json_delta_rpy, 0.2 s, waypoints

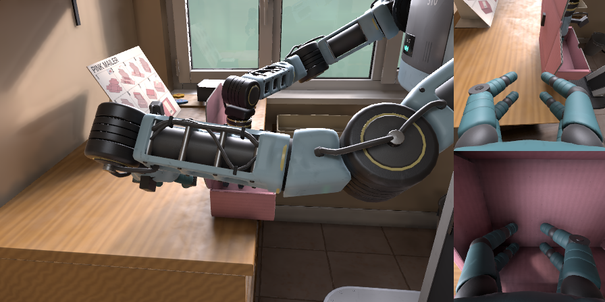R 485 -31 759, 8 0 -100, 1 100 0, 33, tips 19 -25 131, 19 24 130, -19 26 131, -19 -26 131. L 574 187 885, -4 -77 -64, -100 4 1, 36, tips 18 26 131, 19 -26 131, -19 -26 131, -19 26 131. Base. Camera 397 731 1181, 13 -90 -41, -99 -13 -3

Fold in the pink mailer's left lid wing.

{"right": {"position": {"x": 0.2, "y": -1.8, "z": -10.0}, "rotation": {"roll": 0.4, "pitch": -0.6, "yaw": 0.0}, "grip": 0.40, "thumb": {"thumb_x": -1.0, "thumb_y": -8.1, "thumb_z": 2.0}, "index": {"index_x": 0.0, "index_y": 3.9, "index_z": 2.0}, "middle": {"middle_x": 0.0, "middle_y": 0.4, "middle_z": 0.1}, "ring": {"ring_x": 0.0, "ring_y": -0.4, "ring_z": 0.1}}, "left": {"position": {"x": -10.5, "y": -32.4, "z": 0.2}, "rotation": {"roll": 0.1, "pitch": -0.2, "yaw": 0.2}, "grip": 0.33, "thumb": {"thumb_x": 0.0, "thumb_y": -0.3, "thumb_z": -0.1}, "index": {"index_x": 0.0, "index_y": -0.1, "index_z": -0.1}, "middle": {"middle_x": 0.0, "middle_y": -0.4, "middle_z": 0.7}, "ring": {"ring_x": 0.0, "ring_y": 0.7, "ring_z": -0.7}}}
